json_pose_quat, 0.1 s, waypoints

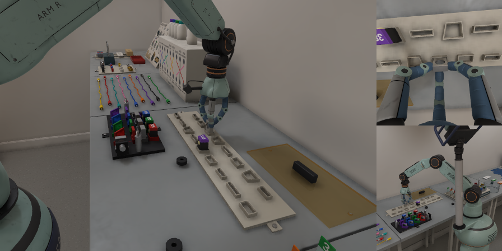R 528 269 53, 0 0 -100, 57 82 0, 19, tips 0 -22 146, 22 14 146, -4 2 145. Base. Camera 185 -399 393, 32 84 -43, 94 -35 3
{"arm": {"position": [0.528, 0.269, 0.053], "rotation": [0.001, 0.299, 0.954, -0.002], "gripper": 0.019, "thumb": [0.000, -0.022, 0.146], "index": [0.022, 0.014, 0.146], "middle": [-0.004, 0.002, 0.145]}, "base": [0.000, 0.000, 0.000]}

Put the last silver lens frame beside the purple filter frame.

{"arm": {"position": [0.528, 0.269, 0.065], "rotation": [0.000, 0.307, 0.952, -0.002], "gripper": 0.004, "thumb": [0.000, -0.016, 0.144], "index": [0.014, 0.008, 0.143], "middle": [0.001, 0.000, 0.142]}, "base": [0.000, 0.000, 0.001]}
